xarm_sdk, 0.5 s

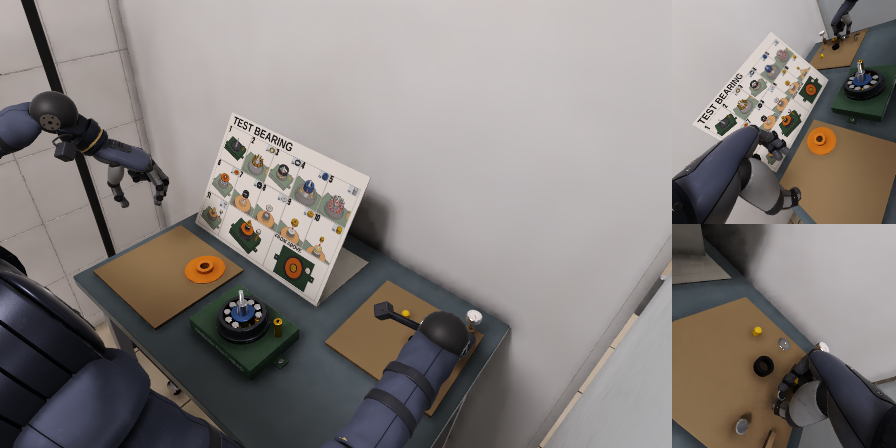R 568 -449 860, 0 0 -100, 100 0 0, 3, tips 15 33 124, 16 59 126, 6 43 72, -10 40 64, -22 39 58. L 484 195 1014, 0 0 -100, -77 63 0, 47, tips 15 -16 125, 24 -78 126, 7 -78 125, -10 -40 66, -21 -39 59. Base. Camera 20 -510 1568, 70 37 -62, 51 -86 6
right.set_servo_cartesian([568.0, -448.8, 860.3, -180.0, 0.1, 90.2])
right.set_gripper_position(27)
right.move_thumb(15.2, 33.0, 124.4)
right.move_index(15.7, 58.6, 125.5)
right.move_middle(6.2, 43.4, 72.0)
right.move_ring(-9.7, 40.2, 63.9)
right.move_little(-21.6, 39.2, 57.7)
left.set_servo_cartesian([484.4, 195.3, 1013.9, 180.0, -0.1, -129.2])
left.set_gripper_position(415)
left.move_thumb(14.8, -15.9, 124.6)
left.move_index(24.0, -77.7, 125.5)
left.move_middle(6.5, -77.9, 125.2)
left.move_ring(-9.7, -40.3, 65.8)
left.move_little(-21.3, -38.7, 59.3)
base.move(0.0, 0.0, 0.0)

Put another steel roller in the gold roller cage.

right.set_servo_cartesian([556.0, -420.1, 911.2, -180.1, 0.1, 89.5])
right.set_gripper_position(0)
right.move_thumb(16.1, 37.6, 123.6)
right.move_index(16.8, 52.9, 124.7)
right.move_middle(6.2, 43.4, 69.0)
right.move_ring(-9.7, 40.8, 61.3)
right.move_little(-21.5, 40.2, 55.4)
left.set_gripper_position(418)
left.move_thumb(14.7, -16.0, 124.6)
left.move_index(24.0, -76.9, 125.6)
left.move_middle(6.6, -78.0, 125.2)
left.move_ring(-9.8, -40.7, 65.6)
left.move_little(-21.1, -38.7, 59.5)
base.move(0.1, 0.0, 0.0)
